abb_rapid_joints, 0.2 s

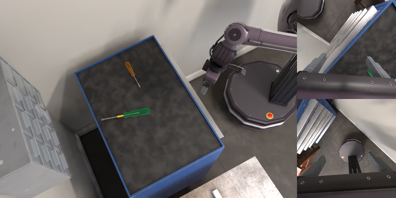R joints 152 -13 -121 66 -84 72 154, 437 74 1229, 0 0 -100, 0 -100 0, 110. L joints 14 137 -11 107 -71 41 96, 377 491 1139, 14 4 -99, 18 98 6, 104. Torso joints 702. Camera 357 1026 2159, 21 -35 -91, -94 -31 -10
T_ROB_R: MoveAbsJ [151.7,-13.4,-121.3,65.8,-84.0,72.4,154.3], vmax, fine, tool0;
T_ROB_R: g_MoveTo 110.0;
T_ROB_L: MoveAbsJ [13.8,136.6,-11.3,106.9,-71.3,40.6,95.9], vmax, fine, tool0;
T_ROB_L: g_MoveTo 104.0;
Set_torso [702.0];

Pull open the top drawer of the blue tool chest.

T_ROB_L: MoveAbsJ [17.1,133.0,-12.5,111.3,-66.9,34.4,95.2], vmax, fine, tool0;
T_ROB_L: g_MoveTo 99.0;
